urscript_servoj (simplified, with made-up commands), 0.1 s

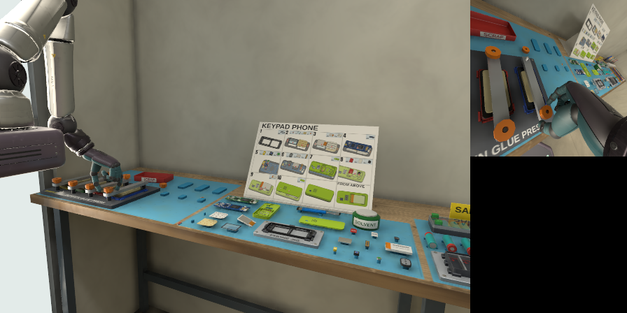R joints -28 49 6 124 87 -41 -12, 409 102 856, 0 -1 -100, 70 -71 1, 24, tips 15 20 124, 16 73 125, 6 44 74, -10 40 66, -21 39 60. Torso joints 766. Base. Camera -267 -685 1130, 89 43 -17, 44 -90 2
servoj([-0.4876, 0.8591, 0.1080, 2.1595, 1.5105, -0.7157, -0.2147])
rq_move(192)
set_thumb([0.015, 0.020, 0.124])
set_index([0.016, 0.073, 0.125])
set_middle([0.006, 0.044, 0.074])
set_ring([-0.010, 0.040, 0.066])
set_little([-0.021, 0.039, 0.060])
set_torso([0.766])
set_base([0.000, 0.000, 0.0000])

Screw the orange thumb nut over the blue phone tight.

servoj([-0.4457, 0.8487, 0.0692, 2.2702, 0.9709, -0.6803, -0.0822])
rq_move(193)
set_thumb([0.015, 0.019, 0.124])
set_index([0.015, 0.074, 0.125])
set_base([0.000, 0.000, -0.0005])
